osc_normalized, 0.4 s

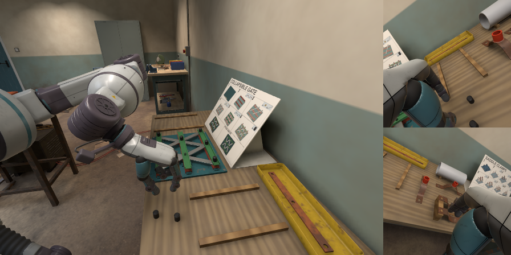R 629 -171 172, 0 0 -100, 100 0 0, 119, tips 21 -14 152, 30 130 154, 6 130 155. L 684 140 70, 8 2 -100, -94 -33 -8, 13, tips 22 -34 153, 23 -82 155, 9 -54 92. Camera 826 -196 424, -16 89 -43, 99 17 -2

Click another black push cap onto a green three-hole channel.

[0.000, 0.000, 0.000, 0.000, 0.000, 0.000, -1.00, 0.000, 0.000, 0.000, 0.000, 0.000, 0.000, 0.000, 0.000, 0.000, -0.114, -0.177, -0.172, 0.000, 0.000, 0.000, 0.77, 0.000, 0.000, 0.000, 0.000, 0.000, 0.000, 0.000, 0.000, 0.000]
